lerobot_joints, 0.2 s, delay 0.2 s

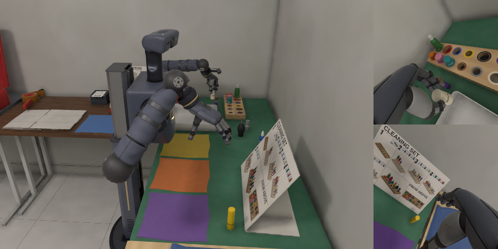R joints 112 100 -55 124 -76 105 -153, 299 -419 356, 0 0 -100, 100 0 0, 96, tips 15 -12 123, 21 106 124, 4 106 125, -13 107 122, -28 104 102. L joints 95 116 -87 128 58 -85 72, 315 568 154, 0 0 -100, -50 -86 0, 20, tips 15 -28 124, 24 -64 125, 6 -64 126, -10 -42 56, -22 -41 52. Torso joints 601. Base. Camera 299 -1293 842, -7 89 -45, 100 8 -1
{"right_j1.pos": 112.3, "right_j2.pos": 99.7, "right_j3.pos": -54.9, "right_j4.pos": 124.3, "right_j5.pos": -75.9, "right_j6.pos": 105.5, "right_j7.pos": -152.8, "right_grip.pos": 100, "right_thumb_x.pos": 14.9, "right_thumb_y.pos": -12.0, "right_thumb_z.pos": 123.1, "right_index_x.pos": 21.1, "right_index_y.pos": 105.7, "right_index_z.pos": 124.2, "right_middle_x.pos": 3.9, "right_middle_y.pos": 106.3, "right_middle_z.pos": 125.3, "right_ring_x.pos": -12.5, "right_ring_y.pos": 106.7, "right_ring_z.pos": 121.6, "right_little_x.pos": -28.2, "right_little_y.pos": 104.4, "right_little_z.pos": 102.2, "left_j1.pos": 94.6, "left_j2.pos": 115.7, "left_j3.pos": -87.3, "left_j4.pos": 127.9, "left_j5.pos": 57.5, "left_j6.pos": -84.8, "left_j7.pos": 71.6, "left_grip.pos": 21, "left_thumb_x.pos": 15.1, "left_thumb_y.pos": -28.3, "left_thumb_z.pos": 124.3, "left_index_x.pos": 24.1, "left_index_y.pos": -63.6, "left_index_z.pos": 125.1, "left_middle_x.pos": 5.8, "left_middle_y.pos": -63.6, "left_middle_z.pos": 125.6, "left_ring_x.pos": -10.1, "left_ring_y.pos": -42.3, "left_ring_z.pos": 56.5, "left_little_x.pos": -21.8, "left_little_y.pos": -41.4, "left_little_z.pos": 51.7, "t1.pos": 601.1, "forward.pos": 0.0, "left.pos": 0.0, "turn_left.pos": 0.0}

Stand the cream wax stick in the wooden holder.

{"right_j1.pos": 112.3, "right_j2.pos": 99.7, "right_j3.pos": -54.9, "right_j4.pos": 124.3, "right_j5.pos": -75.9, "right_j6.pos": 105.5, "right_j7.pos": -152.8, "right_grip.pos": 100, "right_thumb_x.pos": 14.9, "right_thumb_y.pos": -12.0, "right_thumb_z.pos": 123.1, "right_index_x.pos": 21.1, "right_index_y.pos": 105.6, "right_index_z.pos": 124.3, "right_middle_x.pos": 3.9, "right_middle_y.pos": 106.3, "right_middle_z.pos": 125.3, "right_ring_x.pos": -12.6, "right_ring_y.pos": 106.7, "right_ring_z.pos": 121.6, "right_little_x.pos": -28.2, "right_little_y.pos": 104.3, "right_little_z.pos": 102.2, "left_j1.pos": 93.0, "left_j2.pos": 101.4, "left_j3.pos": -88.5, "left_j4.pos": 123.9, "left_j5.pos": 56.6, "left_j6.pos": -82.3, "left_j7.pos": 73.2, "left_grip.pos": 6, "left_thumb_x.pos": 15.9, "left_thumb_y.pos": -36.5, "left_thumb_z.pos": 122.4, "left_index_x.pos": 22.7, "left_index_y.pos": -60.8, "left_index_z.pos": 124.0, "left_middle_x.pos": 5.7, "left_middle_y.pos": -59.0, "left_middle_z.pos": 124.1, "left_ring_x.pos": -10.5, "left_ring_y.pos": -41.8, "left_ring_z.pos": 56.9, "left_little_x.pos": -21.2, "left_little_y.pos": -40.5, "left_little_z.pos": 52.5, "t1.pos": 601.0, "forward.pos": 0.0, "left.pos": 0.0, "turn_left.pos": 0.0}
